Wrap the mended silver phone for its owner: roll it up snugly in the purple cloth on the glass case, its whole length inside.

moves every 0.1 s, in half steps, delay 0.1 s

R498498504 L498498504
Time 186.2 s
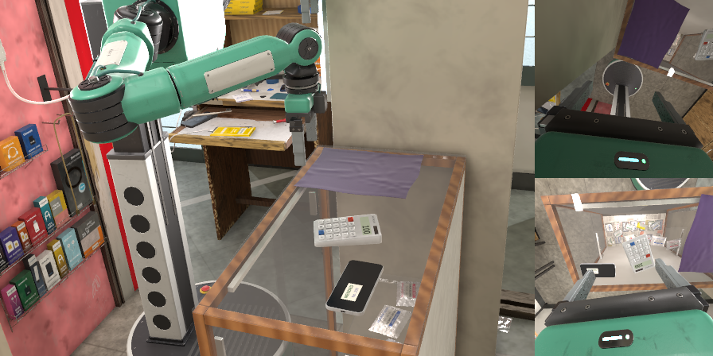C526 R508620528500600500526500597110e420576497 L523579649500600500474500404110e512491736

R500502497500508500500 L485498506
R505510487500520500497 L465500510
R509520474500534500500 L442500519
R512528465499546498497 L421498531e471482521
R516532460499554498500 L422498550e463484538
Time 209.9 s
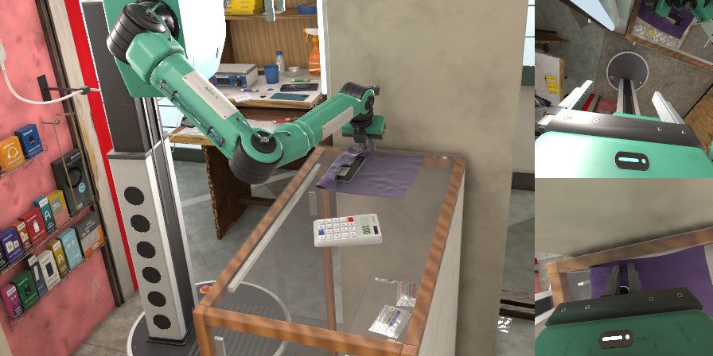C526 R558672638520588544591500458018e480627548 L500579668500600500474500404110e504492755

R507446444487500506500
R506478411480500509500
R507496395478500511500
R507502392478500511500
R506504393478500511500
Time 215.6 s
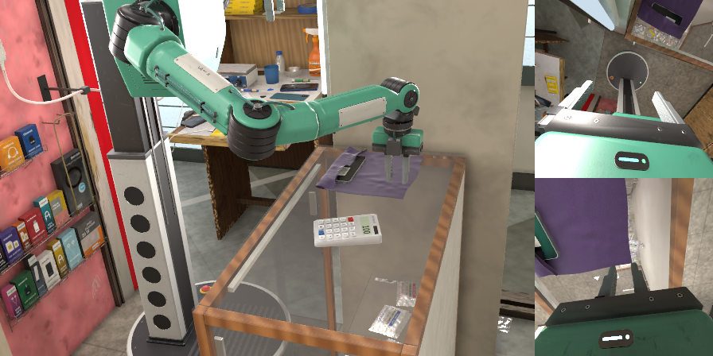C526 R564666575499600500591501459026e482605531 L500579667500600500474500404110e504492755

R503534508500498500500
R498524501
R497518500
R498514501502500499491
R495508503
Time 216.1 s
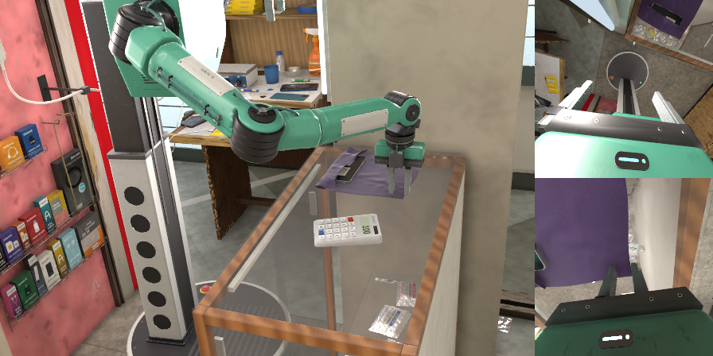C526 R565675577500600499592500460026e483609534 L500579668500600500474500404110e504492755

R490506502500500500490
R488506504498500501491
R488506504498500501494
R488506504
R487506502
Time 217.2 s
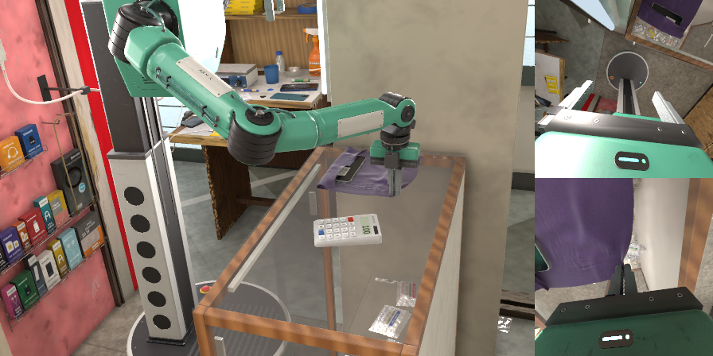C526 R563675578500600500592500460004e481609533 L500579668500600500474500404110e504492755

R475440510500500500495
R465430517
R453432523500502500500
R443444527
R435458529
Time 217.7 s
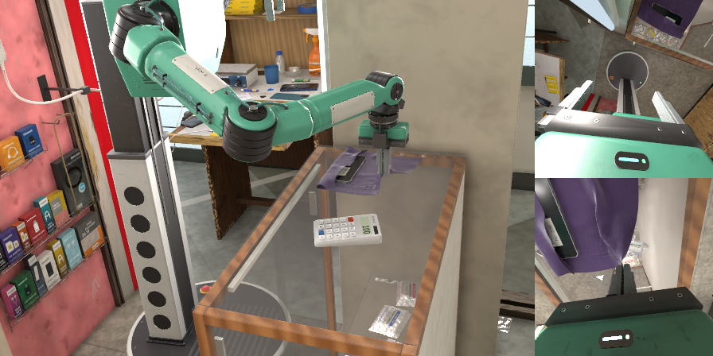C526 R555661582500600499592500460002e478605527 L500579668500600500473500404110e504492755

R428468533e479504483
R424480534e475512486
R422490535
R425502536500502500500
R425514536
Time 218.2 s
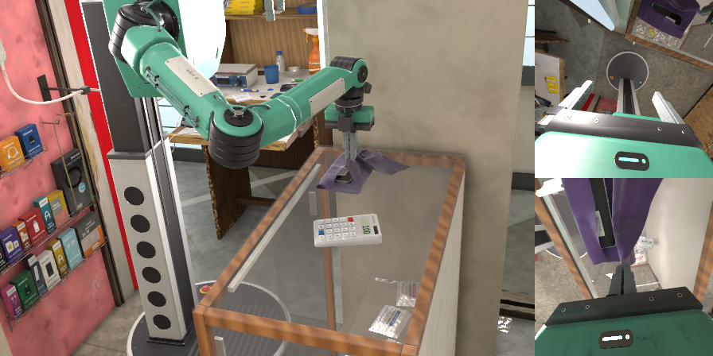C526 R535654590500600499591500459002e472605522 L500579668500600500474500404110e504492755

R428526533
R431536531
R443542527
R456544521
R467544516501502502500
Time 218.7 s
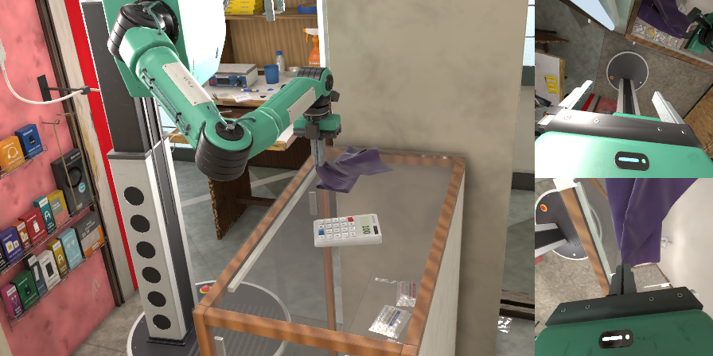C526 R517662599500600499591499459002e466611521 L500579668500600500474500404110e504492755

R478542511
R483540507
R486534505
R492518503
hold
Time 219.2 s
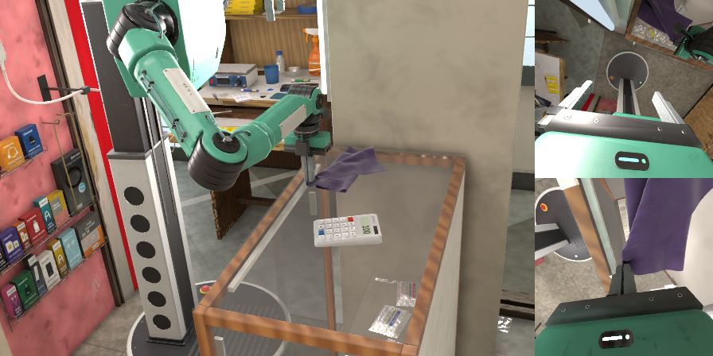C526 R511673602499600500591500458002e462617523 L500579668500600500474500404110e504492755

hold
R498498501499500498512
hold
R497498502500500500500
hold
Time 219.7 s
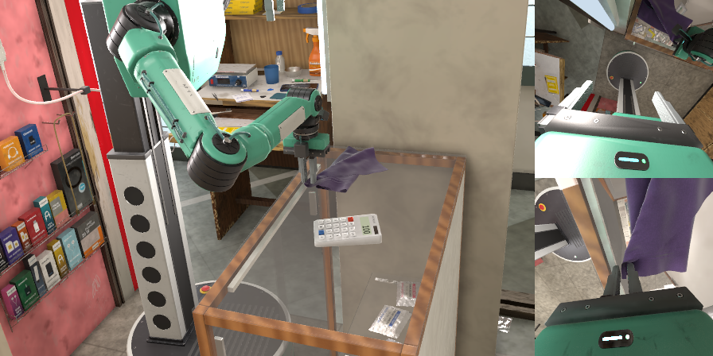C526 R511674602500600500591500458014e462617523 L500579668500600500474500404110e504492755

R497500502
R481500508
R464498515
R452494522500502500500
R450484523500504500507
R467454516500514500500
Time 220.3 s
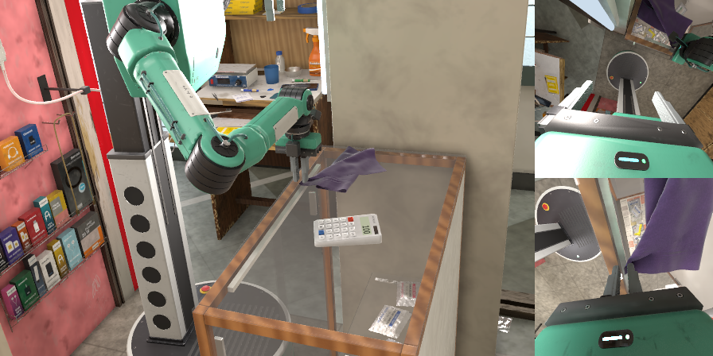C526 R504674605500600500590500457014e460619523 L500579668500600500474500404110e504492755

R489426508500524500508
R512420506500534500500
R533430506500540500500
R561458506500546500500
R583484507498548501500e550486526
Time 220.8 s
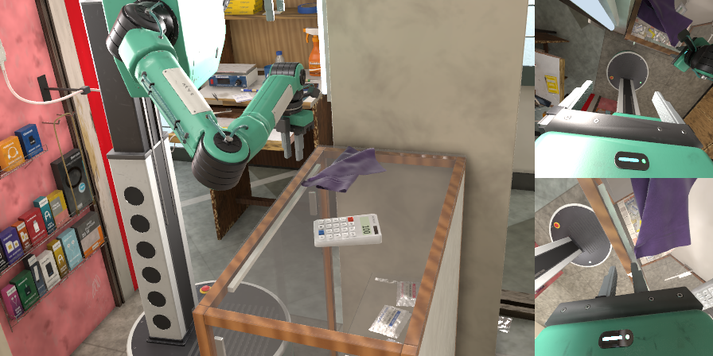C526 R504657607500600500577500436025e465617524 L500579668500600500474500404110e505492755

R593496511500548500500e558476527
R596498511499548498500e552486532
R595498509499550498500e545498539
R593498508499550498500
R593500508499548498500
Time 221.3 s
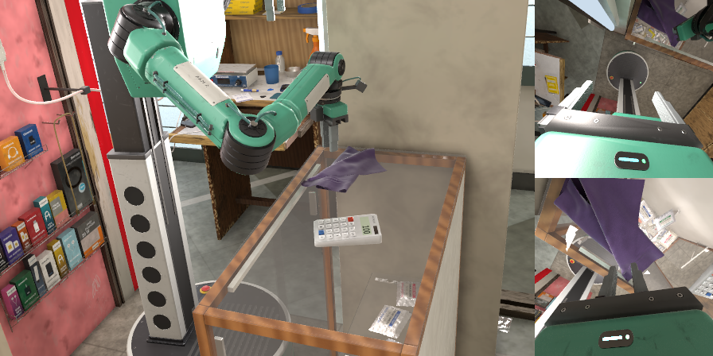C526 R529655610499600500540500408025e478614533 L500579668500600500474500404110e504492755

R593504508500544497500
R588514507500528497500
R578522506
R559522505
R538516502
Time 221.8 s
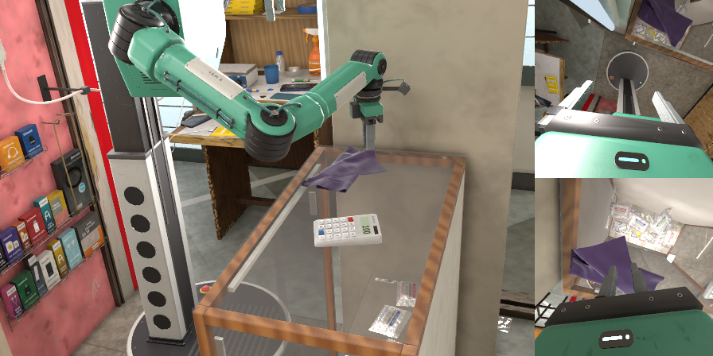C526 R554658612499600500509500400025e489613545 L500579668500600500474500404110e504492755

R517508500
hold
hold
R497498500
R498502501
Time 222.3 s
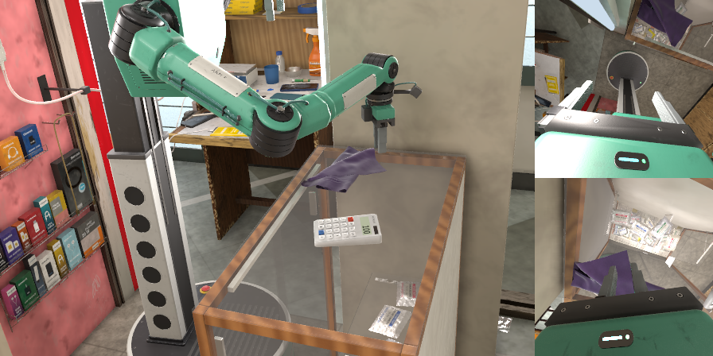C526 R560660612500600500510500400025e491613548 L500579668500600500473500404110e504492755

R498516501500496500500
R497532502500494500500
R497544502500494500500
R496548501500492500500
R496542501
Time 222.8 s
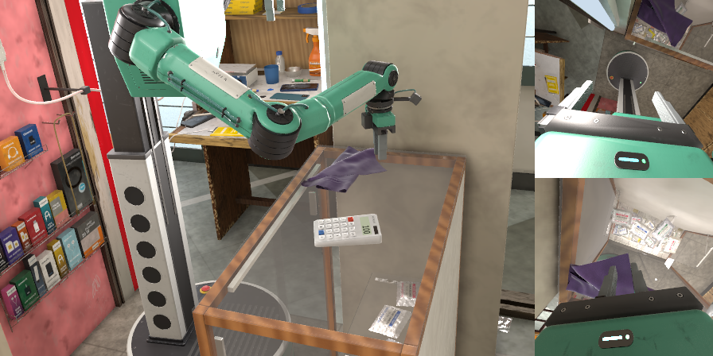C526 R560667612500600500513500401025e491615549 L500579668500600500474500404110e504492755

R498532501
R498524501
R497516502500500500492
R496508505
R495504506500500500490
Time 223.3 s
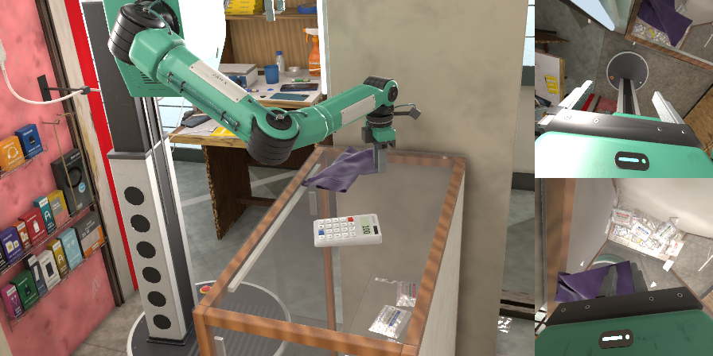C526 R559675613500600500516500401019e490618550 L500579668500600500474500404110e504492755

R496504508
R497504507500500500495
R496504508500500500495
R496504508
R496504505
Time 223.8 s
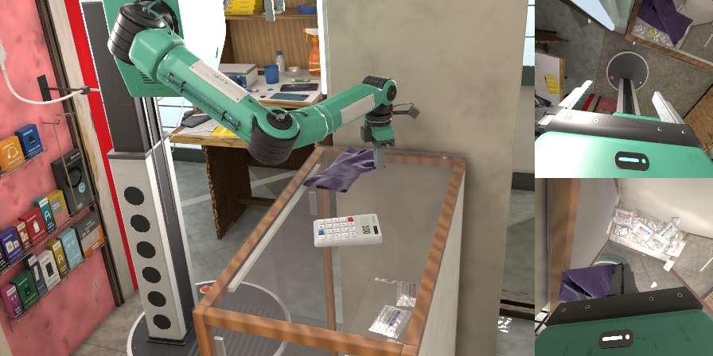C526 R559675615500600500516500401002e490618551 L500579668500600500474500404110e504492755

hold
hold
R491484504502492496500
R481460508505484494500
R475434513508474490500
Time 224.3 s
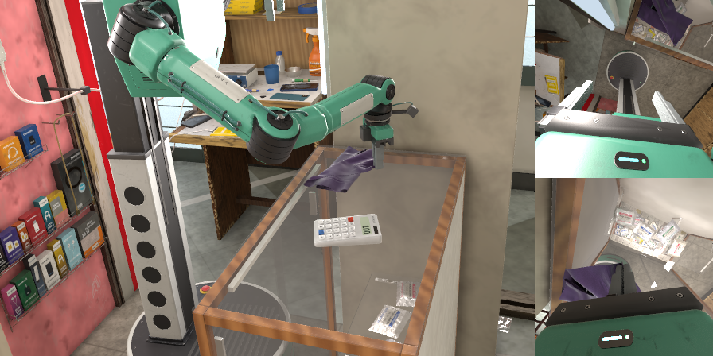C526 R558674616501600501518501402002e490618551 L500579668500600500473500404110e504492755

R467422523510468486500
R461426535513464484500
R456436545515460482500
R453456558516458481500
R451480569516456481500e483522497
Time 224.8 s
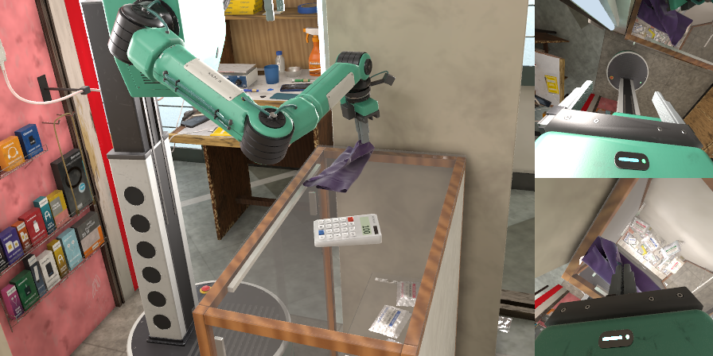C526 R549656624513598513548505412002e487614543 L500579668500600500474500404110e504492755

R452508575518456480500e478534503
R458528573519458479500
R465542561518464480500
R470550548514468485500
R477550533509472489500
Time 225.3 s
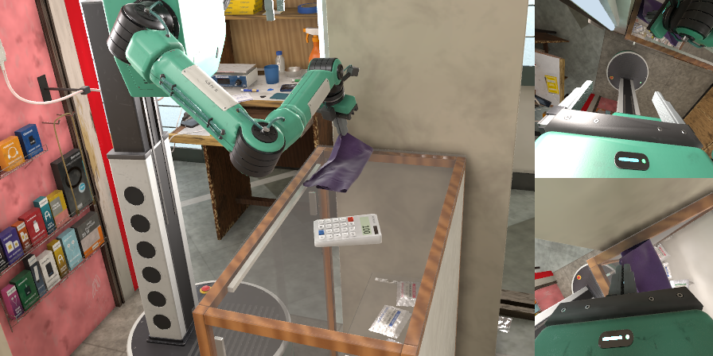C526 R538659643522591535579505438002e481622543 L500579668500600500474500404110e504492755

R482548523503478490500
R484542516500482493500
R485536513501484494500
R490520507500490497500
hold
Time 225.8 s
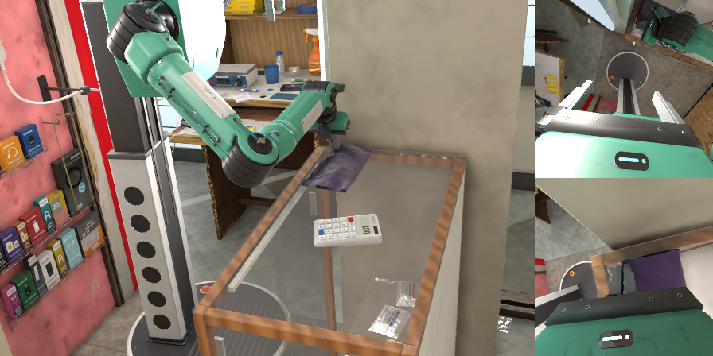C526 R533672649521588543590500457002e476628544 L500579668500600500474500404110e504492755

hold
hold
R498498501500500500512
hold
hold
hold
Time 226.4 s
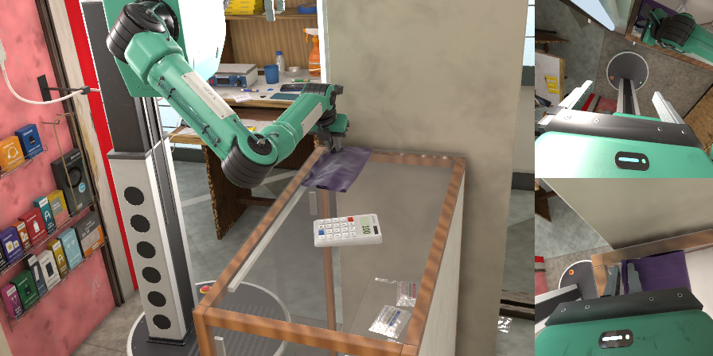C526 R533673649520588543591500458014e476628544 L500579668500600500474500404110e504492755

R496498501
R479498508
R460498516
R450488523
R452474522500500500509
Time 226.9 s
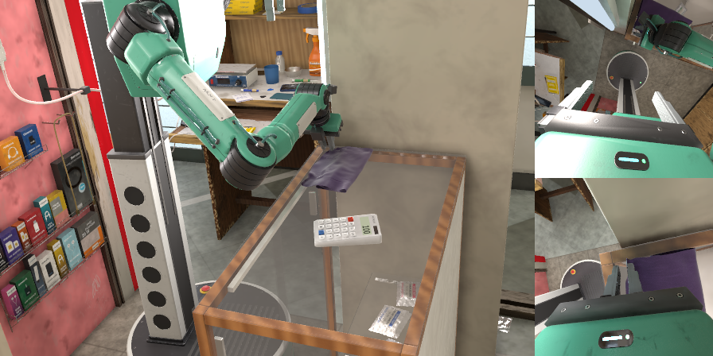C526 R528673652520588543591500458014e475629544 L500579668500600500474500404110e504492755

R469442515
R488416501497500502525
R510426466486500508500
R528454432475500513522
R539482409467500516500
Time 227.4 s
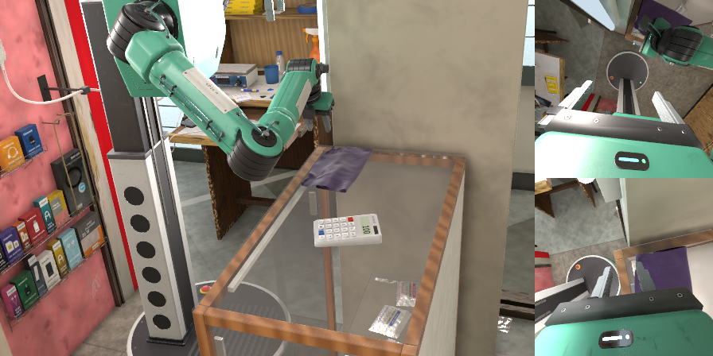C526 R524657649517591537591500458053e480624544 L500579668500600500474500404110e505492755

R542502400463500516520
R541508398463500516500
R538506405467500516509
R529504426474500511500
R519502450481500508500
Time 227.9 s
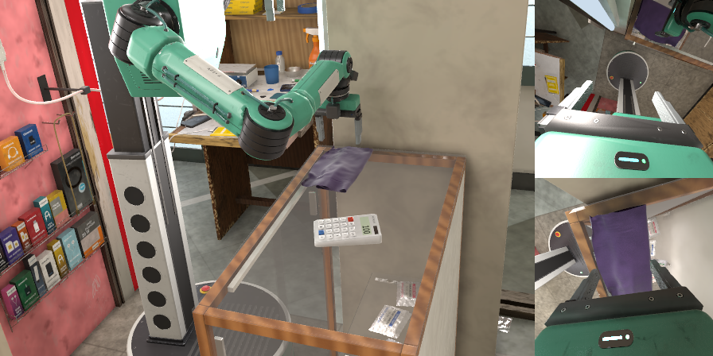C526 R536657623503600506591500458092e487610539 L500579668500600500474500404110e504492755

R507500475491500504500
hold
hold
R498498501
R500502500
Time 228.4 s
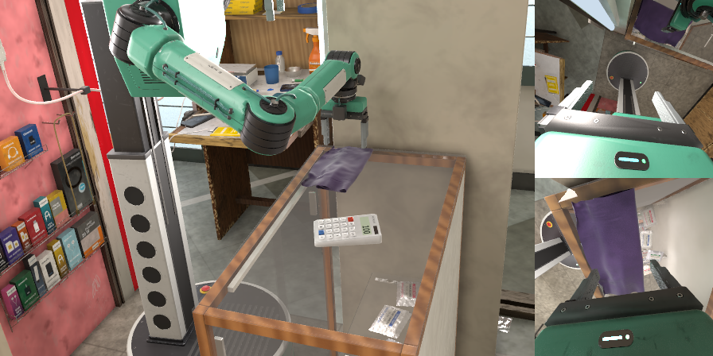C526 R537658618500600500591500458092e488607539 L500579668500600500473500404110e504492755

R500516500
R498534501500500500497
R496550501
R497556500
R497550500
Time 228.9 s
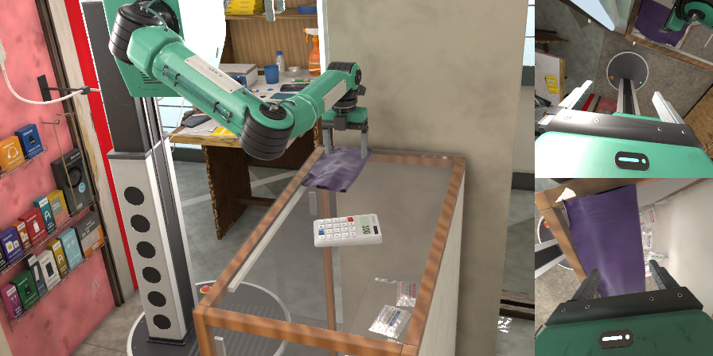C526 R538667618500600500591500458089e487610540 L500579668500600500474500404110e504492755

R497538500
R497528500
R497522500
R498512501
R498504501
